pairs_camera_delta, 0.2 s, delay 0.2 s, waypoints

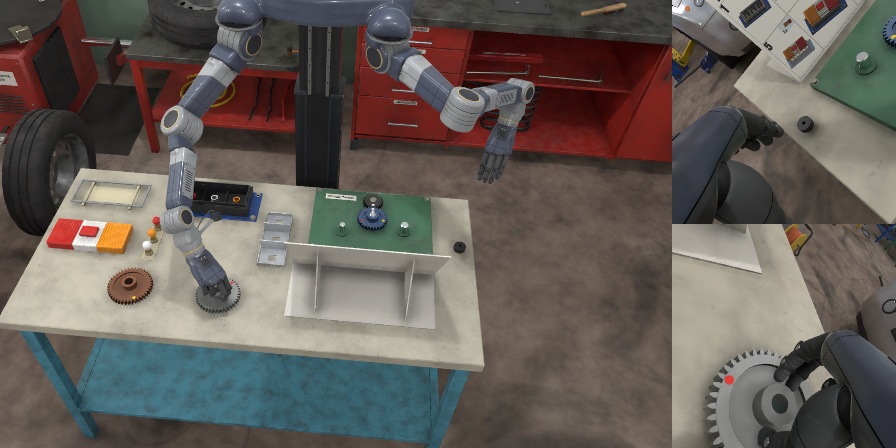R -334 183 1706, -4 68 73, 71 53 -46, 43, tips 15 17 124, 24 76 125, 7 75 125, -10 40 66, -21 39 60. L 461 -177 1848, -4 68 73, 43 -65 63, 96, tips 15 12 123, 21 -106 124, 4 -106 125, -13 -107 122, -28 -104 102. Base. Camera 1416, 4 -68 -73

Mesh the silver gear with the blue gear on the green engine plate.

R: position x=-1 y=+4 z=+4 rotation rx=-0.3 ry=-0.1 rz=+0.0 grip=-7 thumb thumb_x=+0 thumb_y=+4 thumb_z=+0 index index_x=+0 index_y=-5 index_z=+0 middle middle_x=+0 middle_y=-5 middle_z=+0 ring ring_x=+0 ring_y=+0 ring_z=+0 little little_x=+0 little_y=+0 little_z=+0 | L: position x=+0 y=+0 z=+0 rotation rx=+0.1 ry=-0.8 rz=-0.5 | base forward=+0 left=+0 turn_left=+0.0
